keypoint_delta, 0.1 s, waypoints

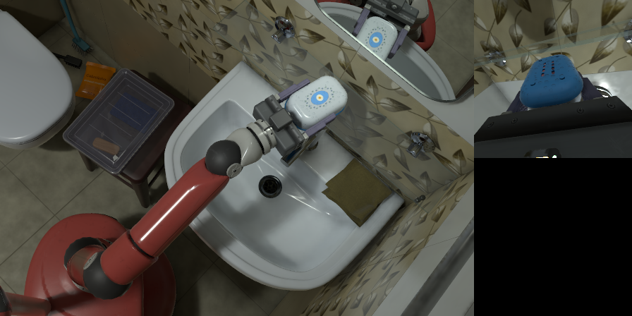R 253 903 432, 83 -8 56, -56 -1 83, 78. Camera 2046, 9 94 32, 99 -10 0

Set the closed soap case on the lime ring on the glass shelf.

R531508518496499508503499496
